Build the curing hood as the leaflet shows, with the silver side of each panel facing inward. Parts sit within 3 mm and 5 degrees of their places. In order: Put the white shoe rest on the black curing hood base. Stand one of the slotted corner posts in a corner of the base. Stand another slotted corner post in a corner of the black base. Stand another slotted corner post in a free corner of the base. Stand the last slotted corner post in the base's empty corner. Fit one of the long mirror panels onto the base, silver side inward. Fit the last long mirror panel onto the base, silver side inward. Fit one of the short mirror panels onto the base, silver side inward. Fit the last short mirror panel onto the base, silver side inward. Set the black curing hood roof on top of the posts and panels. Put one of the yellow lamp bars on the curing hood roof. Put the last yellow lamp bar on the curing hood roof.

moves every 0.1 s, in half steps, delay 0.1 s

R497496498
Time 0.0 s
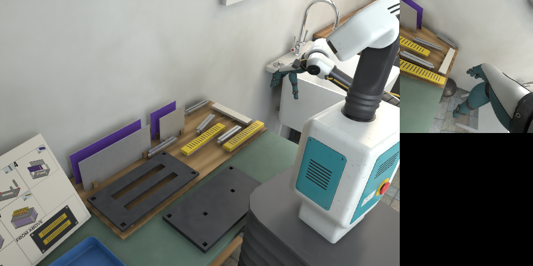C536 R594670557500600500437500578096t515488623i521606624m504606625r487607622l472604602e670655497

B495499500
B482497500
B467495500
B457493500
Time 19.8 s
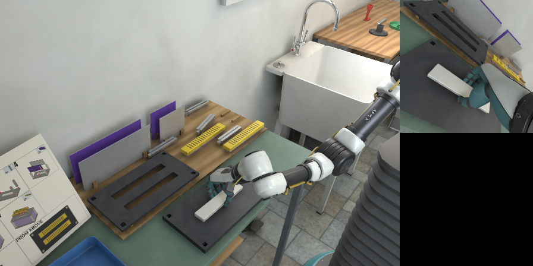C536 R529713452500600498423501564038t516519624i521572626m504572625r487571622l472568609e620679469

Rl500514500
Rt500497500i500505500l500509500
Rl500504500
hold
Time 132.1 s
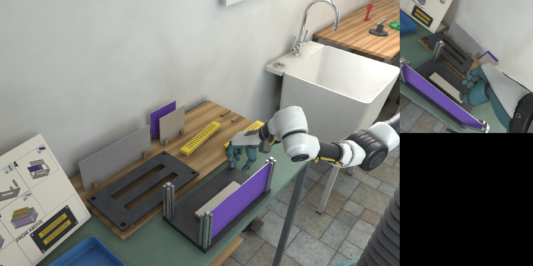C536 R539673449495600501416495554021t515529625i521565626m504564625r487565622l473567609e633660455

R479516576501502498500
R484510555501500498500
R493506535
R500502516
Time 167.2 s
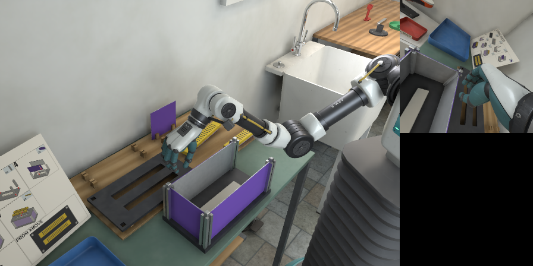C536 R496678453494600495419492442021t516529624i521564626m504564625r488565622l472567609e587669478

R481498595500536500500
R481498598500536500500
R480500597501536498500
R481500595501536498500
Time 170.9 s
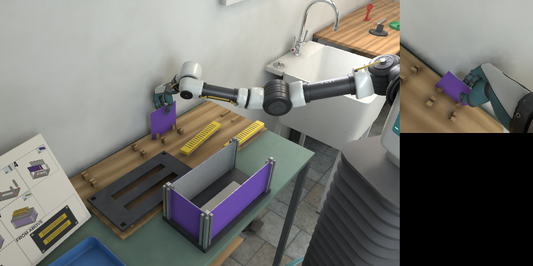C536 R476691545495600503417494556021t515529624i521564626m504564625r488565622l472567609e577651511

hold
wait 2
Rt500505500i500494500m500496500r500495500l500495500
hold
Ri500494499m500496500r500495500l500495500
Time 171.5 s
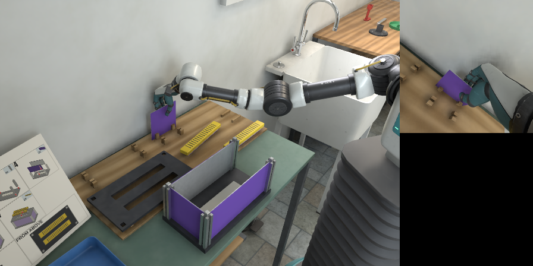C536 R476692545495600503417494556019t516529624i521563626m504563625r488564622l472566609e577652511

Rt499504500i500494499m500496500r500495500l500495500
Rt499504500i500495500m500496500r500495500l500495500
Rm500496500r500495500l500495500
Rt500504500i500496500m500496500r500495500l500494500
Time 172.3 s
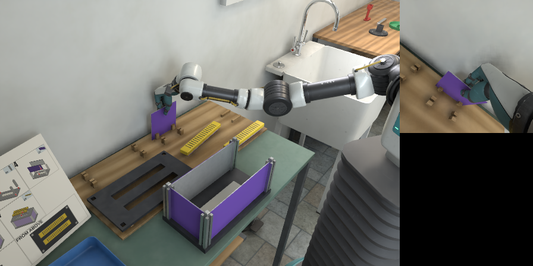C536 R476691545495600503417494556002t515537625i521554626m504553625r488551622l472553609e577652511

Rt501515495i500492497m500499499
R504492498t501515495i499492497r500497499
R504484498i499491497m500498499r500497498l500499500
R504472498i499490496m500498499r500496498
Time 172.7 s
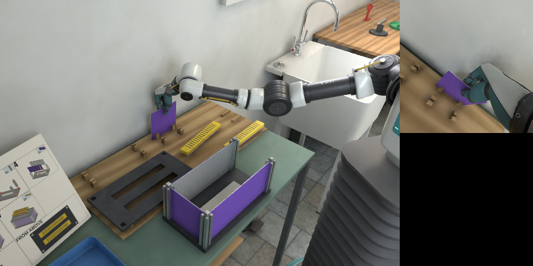C536 R476692546495600503417494556000t515539624i522553626m504553624r488550622l473551609e577652511

R505458499l500499500
R509450496500496500500t501514495r501497499
R516450493500490500500
R524456486500482500500
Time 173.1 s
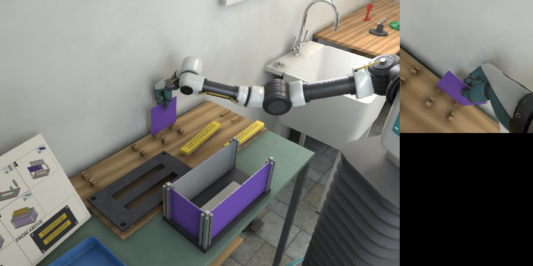C536 R476685545495600503417494555000t515539624i522553626m504552624r487549622l473550609e577651511

R533464480500474500500
R539472477500466500500
R543476474500464500500
R546476474500462500500
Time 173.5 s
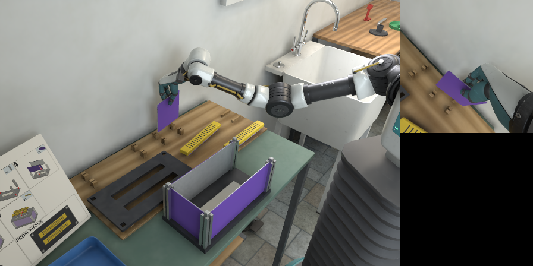C536 R482678542495600503408494539000t515539624i522553626m504552624r488549622l473550609e582658518

R544476473500460500500
R543478474500462500500
R543478474498462499500
R544476473498462499500
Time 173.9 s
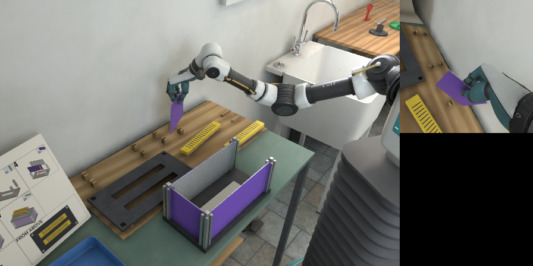C536 R491673536494600502401493512000t515539624i522553626m504552624r488549622l473550609e590663528

R543476474500462500500
R543478474500462500500
R543476474498462499500
R543476474498462499500
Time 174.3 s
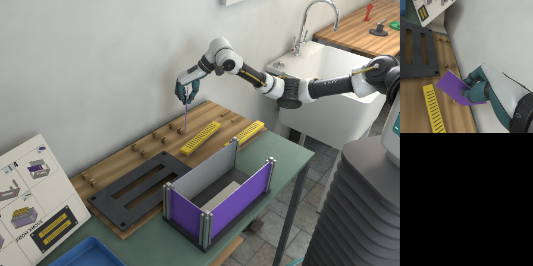C536 R500669531493600500402494483000t515539624i522553626m504552624r488549622l473550609e596662539

R543476474498462499500
R543476474498462499500
R541476473498464499500
R541476473498464499500
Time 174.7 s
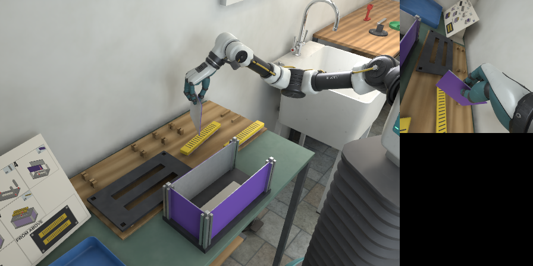C536 R509665525494600498410494456000t515539624i522553626m504552624r488549622l473550609e602656549

R540476475500462500500
R542478476500462500500
R542476476498464499500t500514495
R541476473498464499500
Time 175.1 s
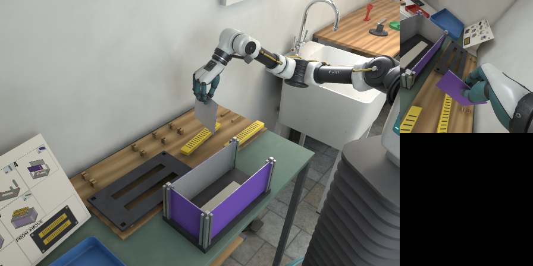C536 R517661520495600497426494433000t515539624i522553626m504552624r488549622l473550609e606649557

R541478473500462500500
R541478473500462500500
R541476473500464500500
R543476474498462499500
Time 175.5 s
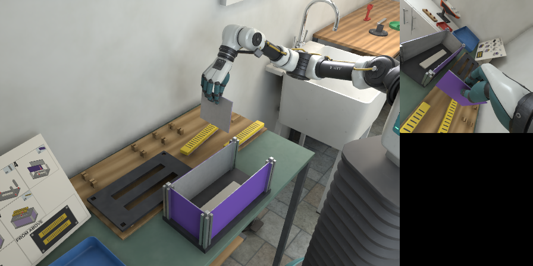C536 R526657514496600496447494415000t515539624i522553626m504552624r488549622l473550609e607644560

R541476473498462499500
R541478473500464500500
R541478473500462500500
R541478473500462500500
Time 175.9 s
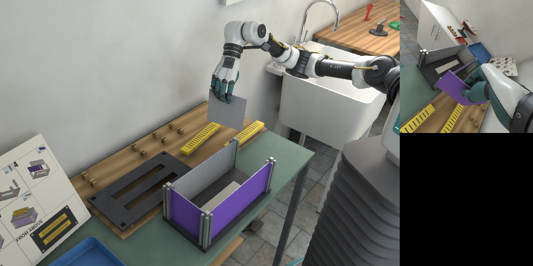C536 R534653509497600495469494405000t515539624i522553626m504552624r488549622l473550609e606642560

R541476473500462500500
R540478475501464498500
R537480477501468498500
R528484480500474500500
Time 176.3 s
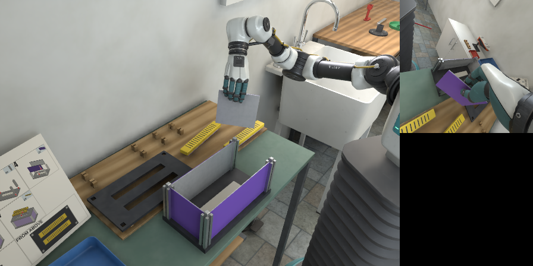C536 R543649504499600494500494400000t515539624i522553626m504552624r488549622l473550609e602644557

R521488484500482500500
R512492491
R506494497501498498500
hold
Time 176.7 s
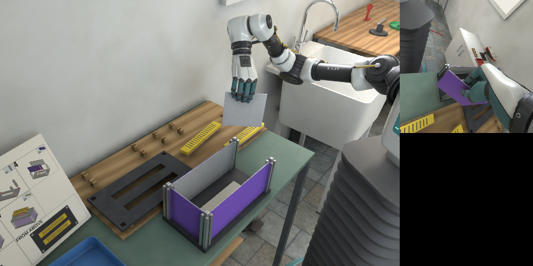C536 R548647501499600494514494401000t515539624i522553626m504552624r488549622l473550609e600645554

hold
Rt499514495i498490496r501496498
hold
hold
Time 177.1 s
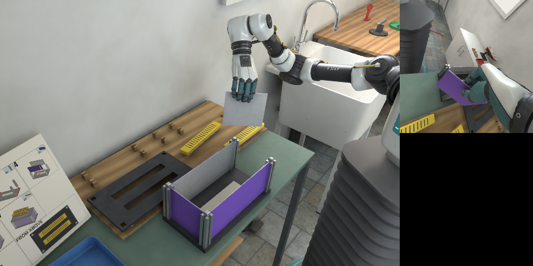C536 R548647501500600495514495401000t515539624i521553626m504552624r488549622l473550609e599645554

R499498497
Ri500490496m501499500r500498499
hold
hold
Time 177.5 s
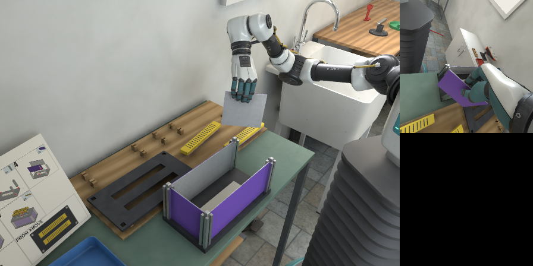C536 R548647501500600495514495401000t515539624i520553626m504552624r488548621l473550609e599645553

B501502498
B504507491
B509516482
B515524473
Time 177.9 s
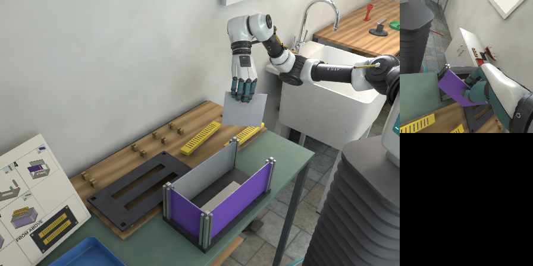C536 R548647501500600494513494401000t515539624i520553626m505552624r488549622l473550609e600646552

B520532464
B524539456
B528544449
B531548444
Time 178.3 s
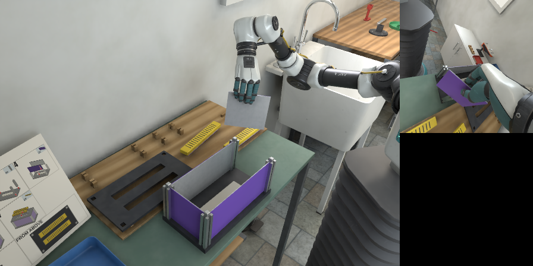C536 R550647498499600495503495400000t515539624i520553626m505552624r488549622l473550609e607646544

B534553439
B536555436
B537556433
B537556433
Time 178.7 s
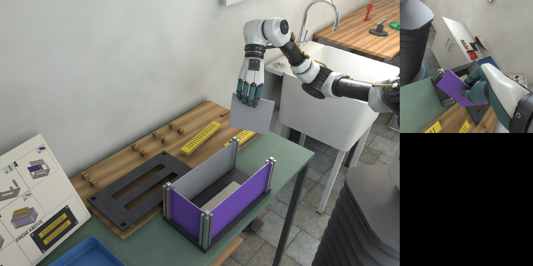C536 R553647494498600495487494401000t515539624i520553626m505552624r488549622l473550609e617646528

B537556435
B536555436
B533551440
B530547445
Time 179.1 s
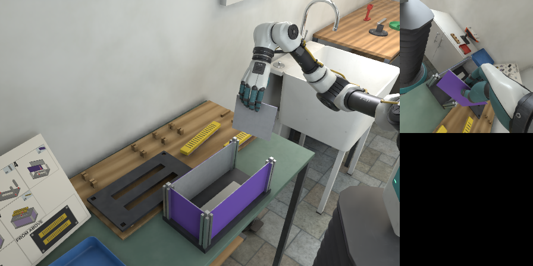C536 R554647487497600495465495406000t515539624i520553626m505552624r488549622l473550609e625645509

B527542451
B522536459
B518529467
B513521475
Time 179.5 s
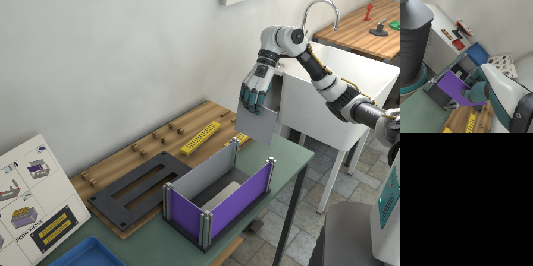C536 R554647483497600496451495413000t515539624i520553626m505552624r488549622l473550609e628645494

B508513484
hold
hold
hold
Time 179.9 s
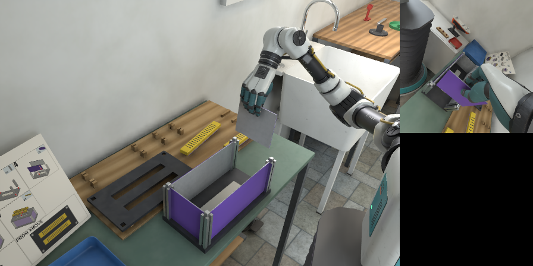C536 R555647482497600496447495416000t515539624i520553626m505552624r488549622l473550609e629645489

hold
hold
hold
hold
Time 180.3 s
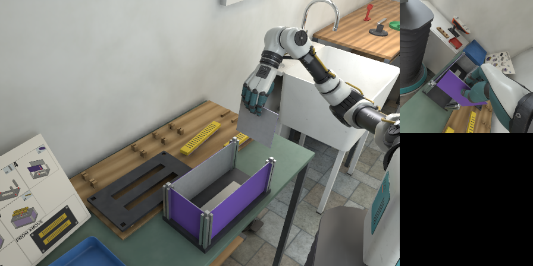C536 R555647482496600496447495415000t515539624i520553626m505552624r488549622l473550609e628645489

Rm500498499
hold
hold
hold
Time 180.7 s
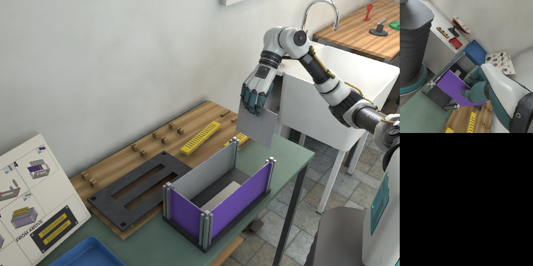C536 R555647482497600496447495415000t515539624i520553626m505552624r488549622l473550609e628645489

R501500491501500498500
R501506487500502496500
R501514487
R502518489499500497500
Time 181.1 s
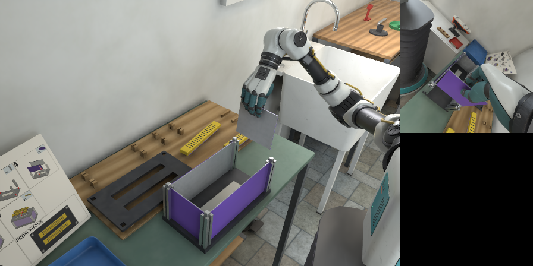C536 R555648481498600496446496416000t515539624i520553626m505552624r488549622l473550609e628646488

R501514494
R500508496
hold
hold
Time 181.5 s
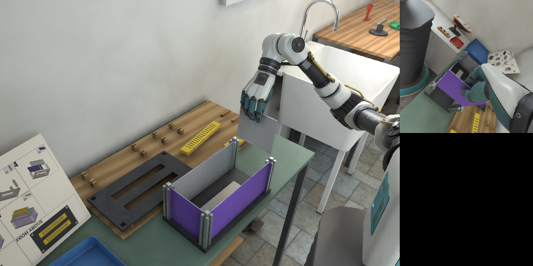C536 R555651480499600495446496416000t515539624i520553626m505552624r488549622l473550609e630647488

hold
hold
hold
R499498497
R499500497501502498500
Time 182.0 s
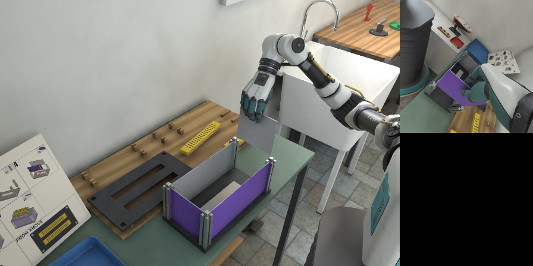C536 R555652480499600496446496416000t515539624i520553626m505552624r488549622l473550609e630647488

R499504497
R499508497
R499514497502500501500
R499518497
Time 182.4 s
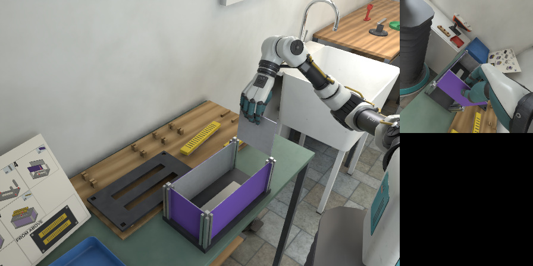C536 R555654480500600496446497416000t515539624i520553626m505552624r488549622l473550609e630648488

R500520496
R500520496
R499516497
R501510498
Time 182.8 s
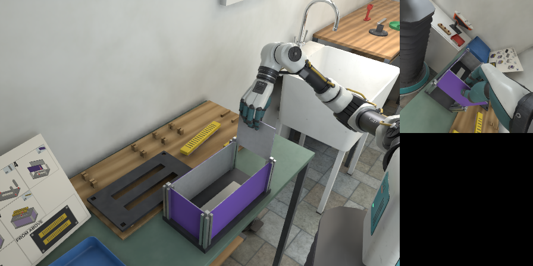C536 R555658480500600496446497416000t515539624i520553626m505552624r488549622l473550609e633649487

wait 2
R499496497
hold
R499498497
R499504497
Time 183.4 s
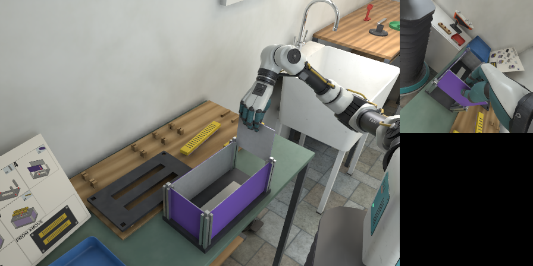C536 R555660480500600496446497416000t515539624i520553626m505552624r488549622l473550609e634649487

R500512496
R500528496
R500546496
R499562497
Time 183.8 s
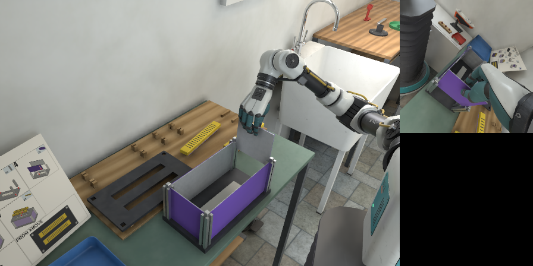C536 R555664480500600496446497416000t515539624i520553626m505552624r488549622l473550609e635650487

R499572497
R499572497
R499568497
R501554498
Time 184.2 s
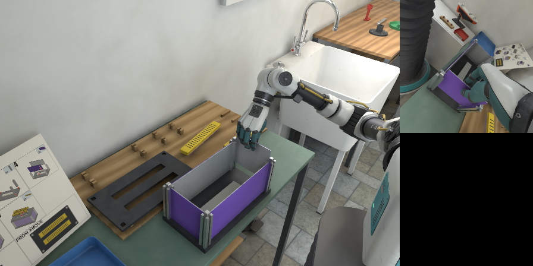C536 R555679480500600496446497416000t515539624i520553626m505552624r488549622l473550609e638656484

R499540497
R499522497
R499508497
R501500498
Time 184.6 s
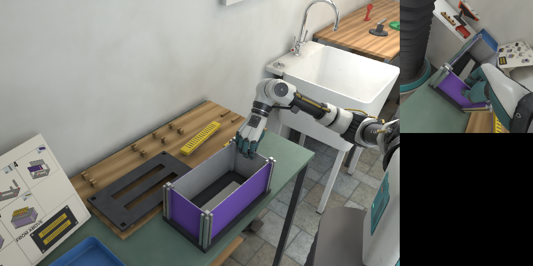C536 R555689480500600496446497416000t515539624i520553626m505552624r488549622l473550609e639661481

hold
hold
Rt500510497i500492498r500499500
Rt500503499i500497499m500499500
Rt500499500i500501500m500501500r500501500l500501500
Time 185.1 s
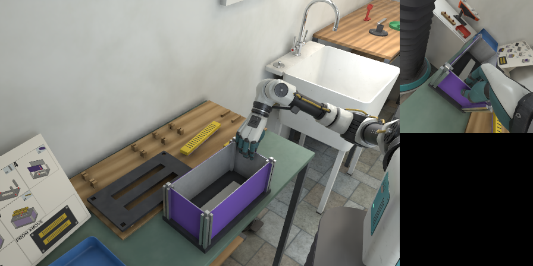C536 R555689480500600496446497416000t515538624i520553626m505552624r487549622l473550609e639661481

Rt500497500i500504500m500504500r500504500l500504500
Rt500496500i500506500m500506500r500507501l499505500
Rt500490499i500514500m500510500r500517501l499516500
R499498497t500493500i500509500m500509501r500514500l500513500
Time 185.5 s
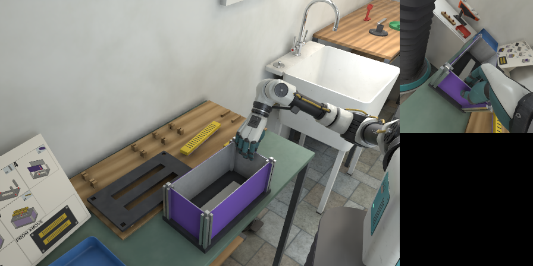C536 R555689480500600496446497416008t515535625i520558626m504556624r487554622l472554609e639661481

Rt500496500i500505500r500508499
Rr500502499l501504500
hold
hold
Ri501499499
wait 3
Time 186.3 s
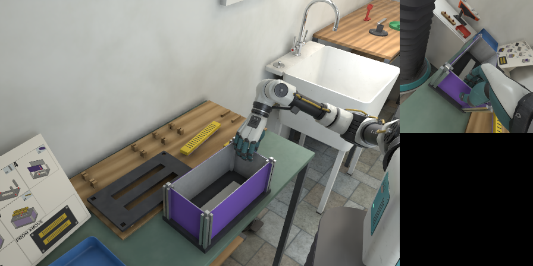C536 R555689480500600496446497416020t515529624i521564625m504564625r487565622l473567610e639661481

R499490497t500494500i500506500m500506500r500506500l500506500
R499480497t500488500i500513500m500513500r500511500l500512500
R499464497r500511500
R499452497
R491450495500506500500r500503500
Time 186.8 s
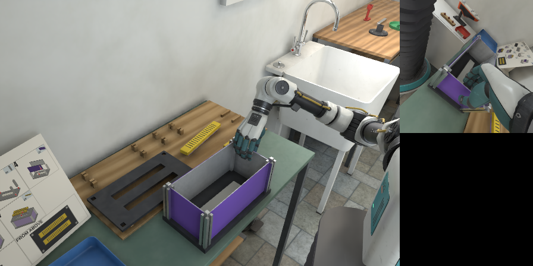C536 R555687480500600496446497416036t515522625i521572625m504572625r487572622l473575610e639659482

R480456495498512499500l500501500
R461470491498520499500
R447482487499530497500
R436492486499536497500
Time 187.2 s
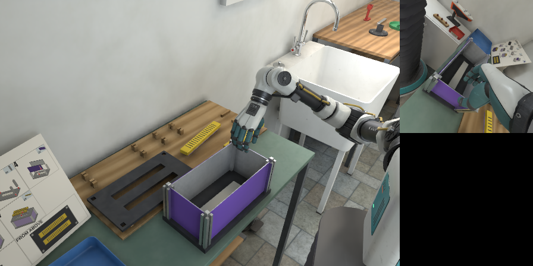C536 R551677479500600496439496421045t515517624i521577625m504577625r487577622l473579610e633660482

R432496485499538497500
R431498487498538499500
R431496487498538499500
R432496485499540497500
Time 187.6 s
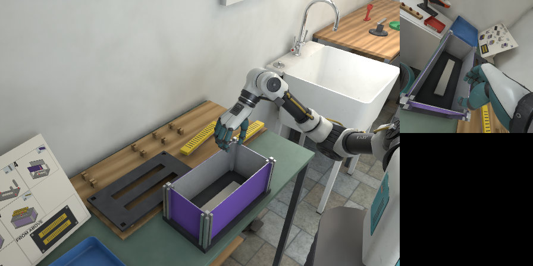C536 R536677477501600494419497441045t515517624i521577625m504577625r487577622l473579610e618671474

R432498485501540498500
R432498485500538500500
R432498485500538500500
R432496485501540498500
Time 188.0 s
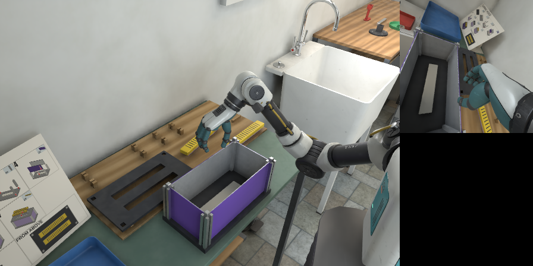C536 R523677474500600493407498463045t515517624i521577625m504577625r487577622l473579610e600677460

R434496486499540497500
R434498486499538497500
R432502485501538498500
R432512485501538498500
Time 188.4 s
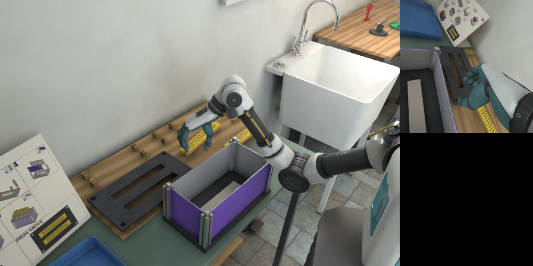C536 R507677471500600491400500495045t515517624i521577625m504577625r487577622l473579610e583677445

R433524488500538500500
R433536488500540500500
R433546488501540498500
R432552485501540498500
